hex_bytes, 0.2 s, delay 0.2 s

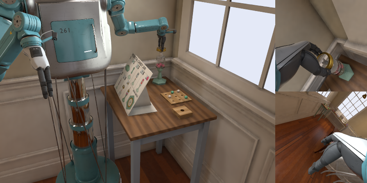R -312 347 706, 0 100 0, 46 0 -89, 96, tips 15 -12 123, 21 106 124, 4 106 125. L 182 488 1658, 0 100 0, 3 0 -100, 65, tips 16 -7 125, 21 -87 125, 4 -87 125. Base. Camera 1559, 0 46 89, 100 -1 0

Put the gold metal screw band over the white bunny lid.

8008008008008008000008008008008008008008008008007FA80485C8008008007BB800800800800800800800800800800800800
